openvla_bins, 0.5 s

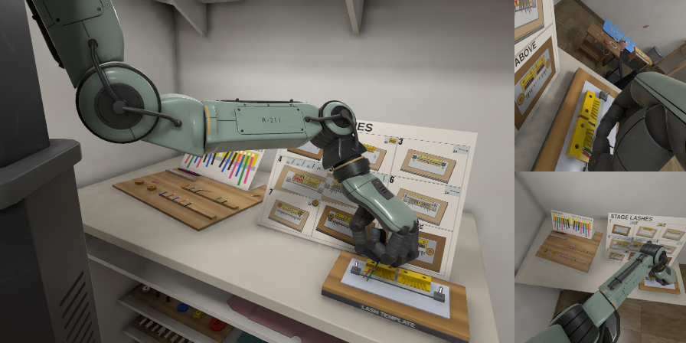R 216 165 575, -9 96 27, 77 24 -59, 0, tips 22 48 129, 25 65 131, 8 53 80, -13 49 72. Base. Camera 384, 3 -95 -32

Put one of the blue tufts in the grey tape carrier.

128 133 130 135 130 122 0 128 128 128 128 128 128 128 128 128 128 128 128 128 128 128
